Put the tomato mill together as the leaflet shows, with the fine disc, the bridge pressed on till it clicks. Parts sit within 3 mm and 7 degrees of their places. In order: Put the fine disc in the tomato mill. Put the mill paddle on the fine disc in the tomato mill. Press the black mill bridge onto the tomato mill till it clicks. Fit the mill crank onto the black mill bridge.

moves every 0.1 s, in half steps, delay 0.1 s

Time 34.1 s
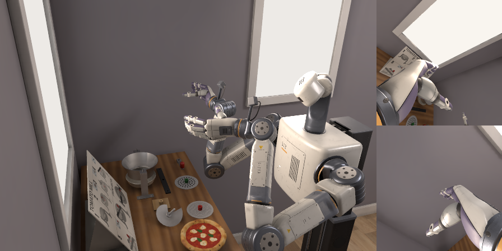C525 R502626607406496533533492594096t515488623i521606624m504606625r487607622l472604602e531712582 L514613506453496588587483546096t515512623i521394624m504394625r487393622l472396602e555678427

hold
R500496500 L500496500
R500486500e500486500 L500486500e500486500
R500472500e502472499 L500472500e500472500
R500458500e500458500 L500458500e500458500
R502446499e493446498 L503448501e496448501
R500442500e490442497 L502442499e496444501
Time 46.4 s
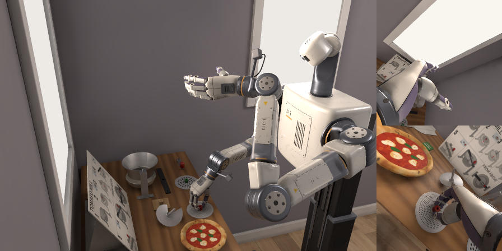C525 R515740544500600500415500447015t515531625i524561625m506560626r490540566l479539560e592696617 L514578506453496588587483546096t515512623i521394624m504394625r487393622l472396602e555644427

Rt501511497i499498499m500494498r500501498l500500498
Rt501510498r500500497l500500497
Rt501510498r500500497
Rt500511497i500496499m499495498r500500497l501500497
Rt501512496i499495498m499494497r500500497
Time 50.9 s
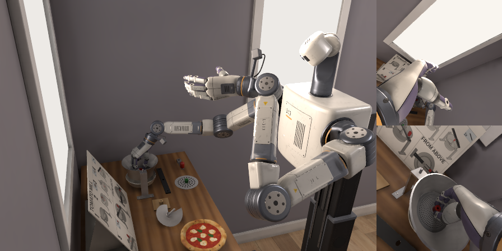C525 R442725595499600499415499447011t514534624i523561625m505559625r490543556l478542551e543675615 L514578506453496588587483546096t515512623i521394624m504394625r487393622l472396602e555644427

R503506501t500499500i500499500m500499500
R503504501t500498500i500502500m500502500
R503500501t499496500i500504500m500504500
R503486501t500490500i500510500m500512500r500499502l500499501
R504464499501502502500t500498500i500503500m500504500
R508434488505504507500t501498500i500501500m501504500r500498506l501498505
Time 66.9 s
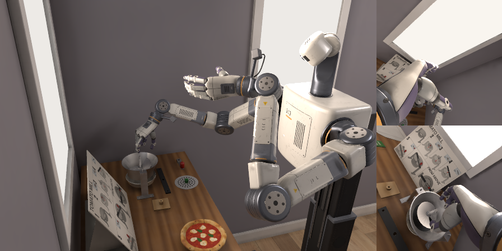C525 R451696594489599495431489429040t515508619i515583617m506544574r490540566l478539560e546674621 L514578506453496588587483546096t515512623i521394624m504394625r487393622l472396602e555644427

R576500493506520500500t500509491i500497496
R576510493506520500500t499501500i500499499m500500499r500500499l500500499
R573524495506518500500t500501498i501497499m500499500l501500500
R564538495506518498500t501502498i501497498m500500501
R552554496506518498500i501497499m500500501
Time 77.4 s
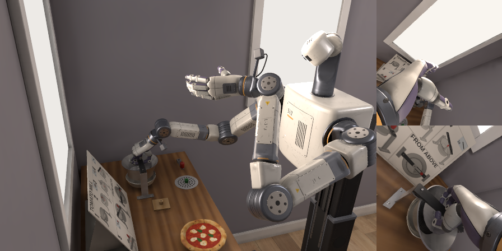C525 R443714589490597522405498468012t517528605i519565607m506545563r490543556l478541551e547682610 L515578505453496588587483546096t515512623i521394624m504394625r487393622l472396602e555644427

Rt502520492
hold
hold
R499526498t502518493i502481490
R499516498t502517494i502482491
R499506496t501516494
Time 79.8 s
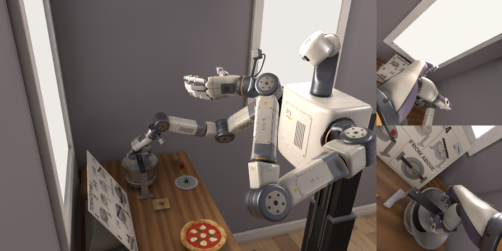C525 R443705589493597523406501467027t516518607i516576607m506544570r490541562l478539556e544680611 L514578506453496588587483546096t515512623i521394624m504394625r487393622l472396602e555644427

R500466500m500500503r500500502
R500484500r500500502
Rl501500501
Rm500500501
hold
Rl500499501
Rt501499504i500504506m500500504
Rt503491512i501513514m499505522
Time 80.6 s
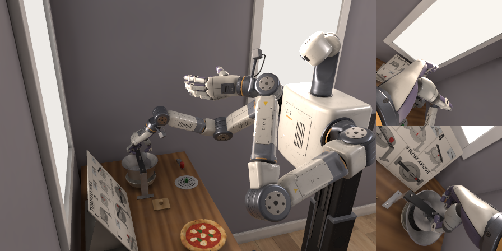C525 R443699589493597523406501467026t516519606i517575608m506544574r490540566l479540559e542677611 L514578506453496588587483546096t515512623i521394624m504394625r487393622l472396602e555644427

Rt502480517i502524516m498528544
Rt497473512i504525509m499551544
Rt497478505i505514503m499552527
Rt498489500i505504501m502538508
Rt500496499i504502500m502518500
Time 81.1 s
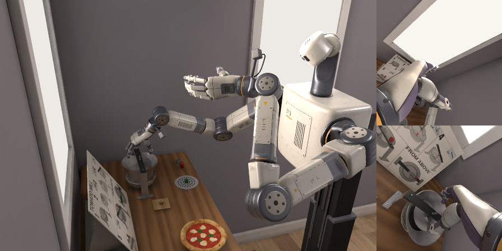C525 R443699589493597523406501467089t515492624i520604624m504588625r490540566l478539559e542677611 L514578506453496588587483546096t515512623i521394624m504394625r487393622l472396602e555644427

Rm502508500
hold
hold
hold
R511490507500492506500t500504501i500497501m500497500
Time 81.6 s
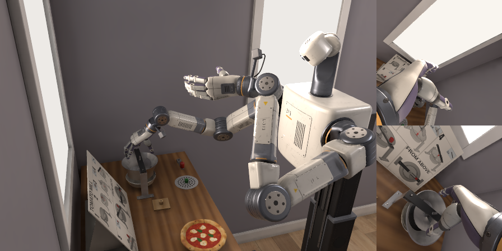C525 R443699589493597523406501467096t515488623i524605625m506607625r490540566l478539559e542677611 L514578506453496588587483546096t515512623i521394624m504394625r487393622l472396602e555644427

R524482519501480515500t500517502i500488501m500488500
R545490537505468524500i500488501
R563504549507458530500t499513501i500490500m500489500
R576518555510452528500t500510500i500491500m500488500
R577526559513448523500t500510500i500490500m500488500
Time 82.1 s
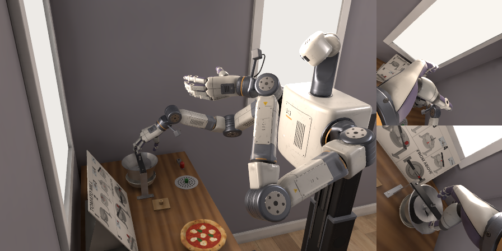C525 R452698596472593522417488446072t515505625i524592626m506593626r490540566l478539559e556679623 L514578506453496588587483546096t515512623i521394624m504394625r487393622l472396602e555644427

R578534561514446514500t500510500i500491500m500488500e603460583
R577536563515446505500t500509500i500491500m500488500e586450571
R577540563515444494500t500502500i500491500m500495500e564448558
R572542563513446484500t500502499i500495499m500495499
R567542561509448473500t500501499
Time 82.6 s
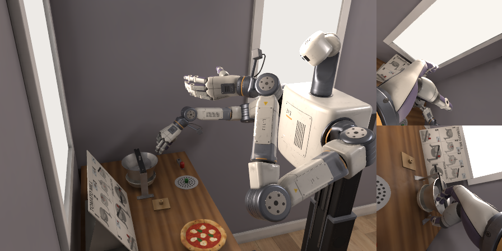C525 R471706611457589516452492413045t515516625i524576626m506577626r490540566l478539559e579670643 L514578506453496588587483546096t515512623i521394624m504394625r487393622l472396602e555644427

R561542556505450466500t500512498i499496499m500493499r500500498l501501499
R555540552501452463500t500503500i500498500m500499500r500500499l501500500
R551540547500454460500t501512498i499492499m500494499r500500498l500500498
R548540544497458458500t500496501i500501501m500503501r500500501l500500501
R542540540496462459500
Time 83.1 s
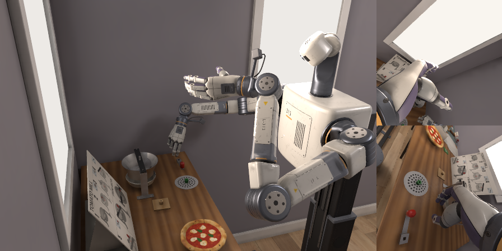C525 R486717624479598505491503400030t516526623i523571625m506571624r490540565l479539558e576661647 L514578506453496588587483546096t515512623i521394624m504394625r487393622l472396602e555644427

R530534529496470465500t499493501i501504501m500504501
R517526517497478475500
R509516507499488485500
hold
hold
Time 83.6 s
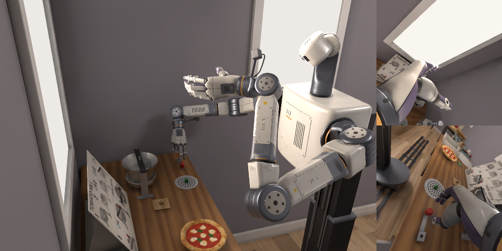C525 R492723629500600499511499401040t515519624i524574626m506575625r490540566l479539560e564661643 L514578506453496588587483546096t515512623i521394624m504394625r487393622l472396602e555644427

R500500500
hold
R498510501
R498526501
R497542499
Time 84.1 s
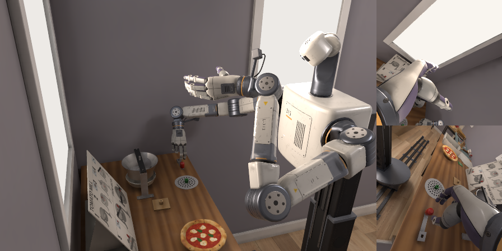C525 R492725629500600500511500401040t515519624i524574626m506575625r490540566l479539560e564662642 L514578506453496588587483546096t515512623i521394624m504394625r487393622l472396602e555644427

R499552498
R499550498t500504500i500497500m500498500
R500544500t501511499i499493499m500495499r500500498l500500498
R500530500t500505500i500493500m500495500r499500500l500499500
R500518500t500504500i500494500m500495500r500500501l500499500
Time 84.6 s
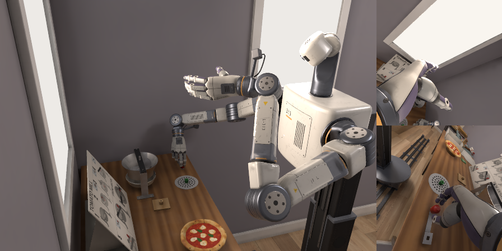C525 R492736629500600500511500401030t515525624i524570625m506572625r490540565l479539559e561667638 L514578506453496588587483546096t515512623i521394624m504394625r487393622l472396602e555644427

Rt499502500i500495500m500496500r500500501l500500501
Rt500503500i500494500m500495500
Rt500503500i500494500m500495500
Rt500501500i500499500m500495500
Rt500499500m500495500
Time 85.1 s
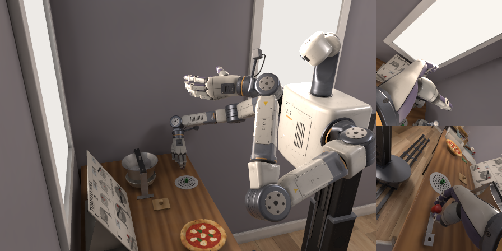C525 R492737629500600500511500401021t515528624i524563626m506565625r490540566l478539560e561668637 L514578506453496588587483546096t515512623i521394624m504394625r487393622l472396602e555644427

Rt500499500m500495500
Rt501507499i499495499m500498499
Rt502517495i499490497m500495497r500500497l501500498
hold
R500496500t501519494i499490497m499493497r500500497l501500497
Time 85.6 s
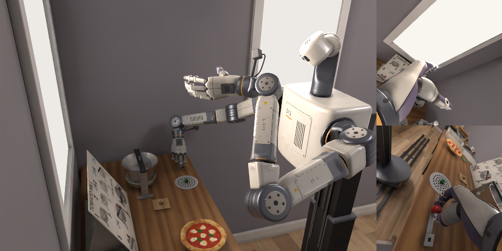C525 R492737629500600500511500401018t515528624i524562625m507562625r490540565l479539559e561668637 L514578506453496588587483546096t515512623i521394624m504394625r487393622l472396602e555644427

R500482500501506502500r500500497l501500497
R497464499501514502500r500500497
R490450497500534500500t502517495r500500497l500500498
R480444492500550500500t503517495r500500497l500500498
R471444490500560500500t503520494i497489496m500492496l500500498
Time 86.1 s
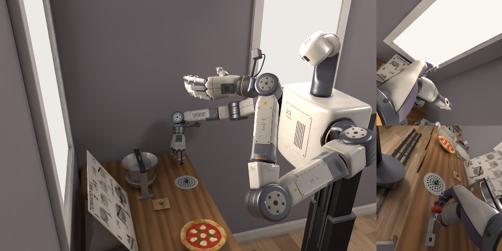C525 R491730629500600500495500400017t514529624i525561625m506562625r490540561l479539555e565666641 L514578506453496588587483546096t515512623i521394624m504394625r487393622l472396602e555644427

R464448488500564500500t503522493i497488496m500491496r500501497l500501498
R459450487500566500500t503525491i497487495m500490495l500501498e527478522
R457454486500566500500m500490496e520476520
R454456485501566502500r499501499l500501499e514478516
R451458484499566503500e507478512
